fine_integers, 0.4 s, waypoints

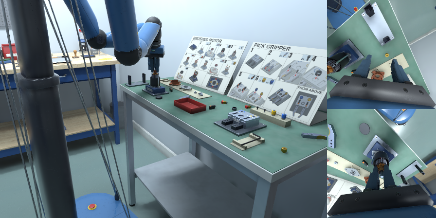R 453 29 123, 15 12 -98, -64 77 0, 16. L 541 161 107, 0 0 -100, 80 60 0, 56. Base. Camera -353 -926 380, 63 69 -36, 74 -67 1
45265,2938,12313,-10085,27756,948,1645,54114,16071,10672,14094,28050,12,5630,0,0,0

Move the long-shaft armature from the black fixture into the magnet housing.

45236,2944,10552,-10053,27658,1030,861,54044,16003,10737,14095,28050,13,5630,3,-3,-1
